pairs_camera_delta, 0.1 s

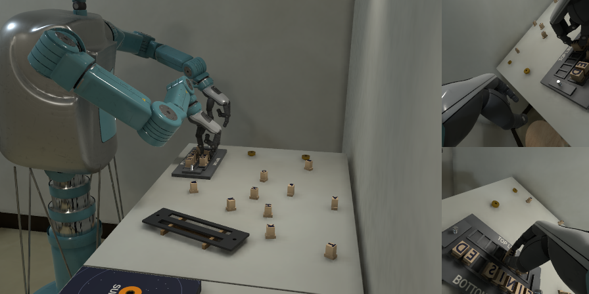R -45 13 1556, -12 91 39, 96 20 -18, 5, tips 16 32 124, 16 60 125, 7 45 62. L -7 -89 1757, 0 95 32, -91 -13 39, 19, tips 15 -23 124, 15 -71 126, 6 -43 74. Base. Camera 564, 0 -95 -32

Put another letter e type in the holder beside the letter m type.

R: position x=+2 y=+1 z=+2 rotation rx=+0.0 ry=+0.0 rz=-0.1 grip=-5 thumb thumb_x=+1 thumb_y=+13 thumb_z=-3 index index_x=+2 index_y=-13 index_z=-4 middle middle_x=+0 middle_y=+0 middle_z=+0 | L: grip=-1 thumb thumb_x=+0 thumb_y=+1 thumb_z=+0 index index_x=+0 index_y=+0 index_z=+0 middle middle_x=+0 middle_y=+0 middle_z=+0 | base forward=+0 left=+0 turn_left=+0.0
